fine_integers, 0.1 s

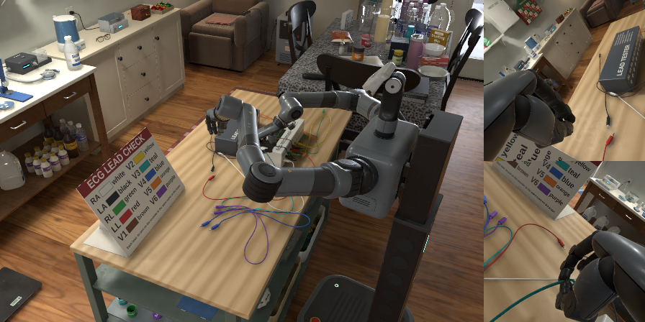R 525 -31 127, -4 17 -98, 86 51 6, 0, tips 17 38 107, 24 49 108, 6 45 64, -14 43 56. L 618 140 289, 16 -10 -98, -84 51 -19, 0, tips 16 -41 122, 24 -52 125, 6 -51 125, -13 -52 121. Base. Camera -229 1270 1129, 45 -69 -57, -84 -55 0
52497,-3086,12687,-14862,-26250,-2002,0,1725,3830,10707,2410,4882,10797,560,4499,6354,-1361,4336,5616,61841,14048,28943,-14873,26556,-2529,0,1567,-4128,12229,2388,-5168,12494,560,-5111,12463,-1298,-5165,12104,0,0,0

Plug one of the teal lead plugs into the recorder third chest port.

52335,-3026,10768,-14865,-26253,-1992,0,1868,4706,10334,2325,4137,10337,560,4507,6356,-1339,4275,5651,61827,14045,28930,-14873,26556,-2528,0,1574,-4240,12139,2393,-5008,12441,560,-5057,12372,-1262,-5172,12102,0,-1,-3
